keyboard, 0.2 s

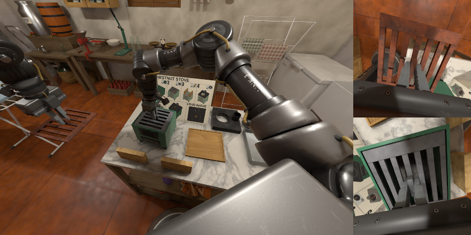R -118 452 449, 0 100 0, -31 0 -95, 12. L -451 343 319, 0 100 0, 22 0 97, 12. Base. Head -23 46. Camera 635, 0 72 70, 100 0 0

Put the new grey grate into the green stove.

R> f13 s1 x12 L> x12
